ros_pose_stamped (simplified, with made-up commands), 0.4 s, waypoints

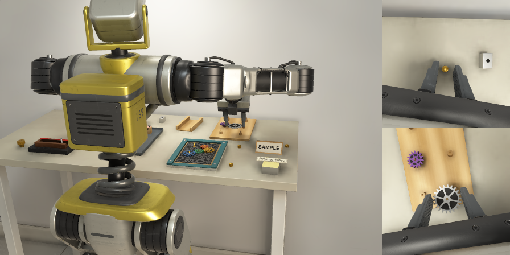R 521 -214 862, 39 2 -92, 4 -100 0, 51. L 631 205 840, 41 -9 -91, -21 -98 0, 27. Base. Camera -914 -451 1387, 90 26 -35, 26 -96 -3
right_pose: {position: {x: 0.5207, y: -0.2138, z: 0.8619}, orientation: {x: -0.980, y: -0.019, z: -0.199, w: 0.005}}
right_gripper: {position: 0.0513}
left_pose: {position: {x: 0.6306, y: 0.2052, z: 0.8399}, orientation: {x: 0.971, y: -0.103, z: 0.214, w: 0.023}}
left_gripper: {position: 0.0270}
base: {forward: 0.0000, left: 0.0000, turn_left: 0.000}

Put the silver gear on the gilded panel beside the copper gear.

right_pose: {position: {x: 0.4337, y: -0.1188, z: 0.8639}, orientation: {x: -0.948, y: -0.248, z: -0.192, w: 0.051}}
right_gripper: {position: 0.0455}
left_pose: {position: {x: 0.6307, y: 0.2052, z: 0.8398}, orientation: {x: 0.971, y: -0.103, z: 0.214, w: 0.023}}
